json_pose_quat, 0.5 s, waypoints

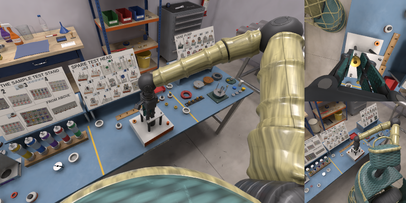R 592 -138 244, 0 0 -100, 98 21 0, 21. Head -16 48. Camera 126 -23 884, 64 -19 -74, -28 -96 0
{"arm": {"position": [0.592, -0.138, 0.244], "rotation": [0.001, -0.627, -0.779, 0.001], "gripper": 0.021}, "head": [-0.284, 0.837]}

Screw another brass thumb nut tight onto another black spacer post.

{"arm": {"position": [0.593, -0.138, 0.212], "rotation": [0.000, -0.627, -0.779, 0.001], "gripper": 0.013}}
